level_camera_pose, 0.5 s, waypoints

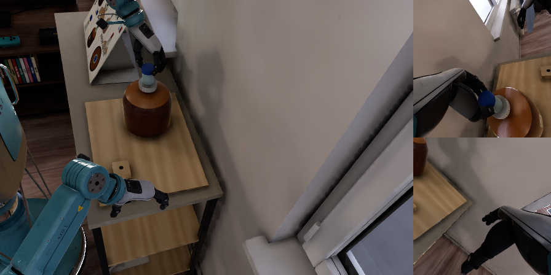R -57 786 423, 0 100 0, 94 0 34, 96, tips 15 -12 123, 21 106 124, 4 106 125. L -80 697 855, 1 100 0, -89 1 45, 34, tips 15 -21 124, 24 -70 125, 6 -70 125. Camera 955, 11 76 65, 99 -14 0
R486697356500600500594500534096t500500500i500500500m500500500 L480674464501600500411501545034t500500500i500500500m500500500

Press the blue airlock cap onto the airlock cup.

L480673464501600500411501545043t500506500i500494500m500494500
